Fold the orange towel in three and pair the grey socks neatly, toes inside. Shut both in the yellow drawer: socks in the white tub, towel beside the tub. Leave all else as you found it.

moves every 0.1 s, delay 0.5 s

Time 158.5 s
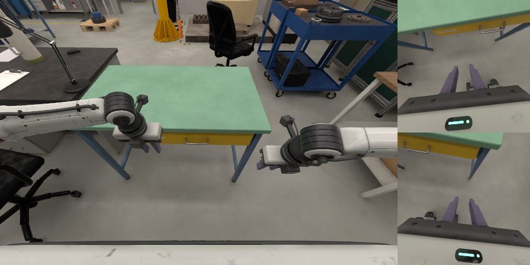C552 R561624309500597526600500498034e626531267 L455622326500598520600500498034e387545283 E500552

hold
hold
hold
hold
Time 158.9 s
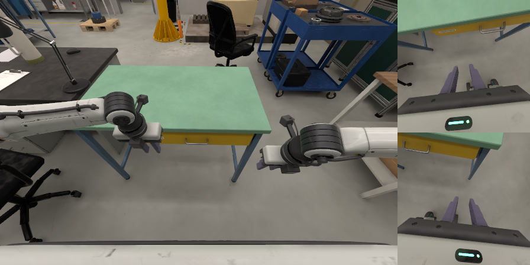C552 R561624309500597526600500498034e626531267 L455622326500598520600500498034e387545283 E500552

done
